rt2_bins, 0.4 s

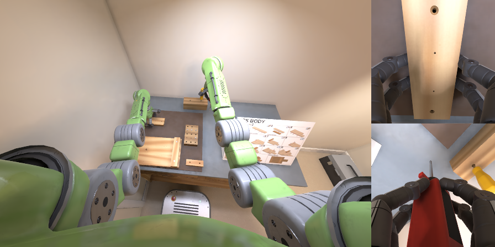R 680 -104 229, 20 -17 -96, 74 68 4, 11, tips 20 -11 144, 18 16 145, -18 26 146, -18 -22 145. L 607 314 24, 0 0 -100, -100 0 0, 57, tips 18 36 146, 18 -37 146, -18 -36 146, -18 36 146. Base. Camera 107 8 793, 55 5 -84, 10 -100 0

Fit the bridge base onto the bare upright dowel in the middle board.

0 128 128 128 128 128 128 255 128 128 128 128 128 128 128 128 128 128 128 128 128 128 136 128 128 128 171 128 128 128 128 128 128 128 128 128 128 128 128 128 128 128
